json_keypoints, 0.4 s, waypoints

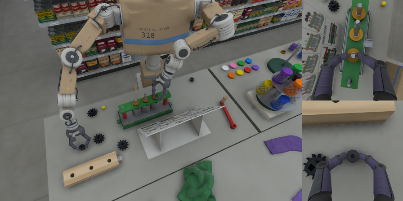R 545 -531 20, 47 4 -88, 9 -100 0, 28, tips 0 -22 146, 0 22 146. L 374 -72 176, 15 -39 -91, -93 -36 0, 21, tips 0 19 146, 0 -18 146. Base. Camera 885 -230 944, -52 14 -84, 20 98 3
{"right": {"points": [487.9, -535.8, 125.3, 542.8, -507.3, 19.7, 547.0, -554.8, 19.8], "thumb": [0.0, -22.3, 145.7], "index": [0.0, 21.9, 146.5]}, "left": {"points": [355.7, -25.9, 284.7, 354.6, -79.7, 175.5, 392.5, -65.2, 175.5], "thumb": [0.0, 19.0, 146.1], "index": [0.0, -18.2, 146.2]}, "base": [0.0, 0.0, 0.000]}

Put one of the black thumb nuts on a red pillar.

{"right": {"points": [487.1, -528.3, 151.4, 541.1, -506.8, 45.2, 544.3, -539.8, 45.2], "thumb": [0.0, -10.6, 142.0], "index": [0.0, 5.1, 140.7]}, "left": {"points": [355.0, -25.1, 302.2, 353.7, -77.8, 192.5, 391.3, -63.6, 192.6], "thumb": [0.0, 19.3, 146.0], "index": [0.0, -18.1, 147.2]}, "base": [-0.1, 0.1, 0.001]}
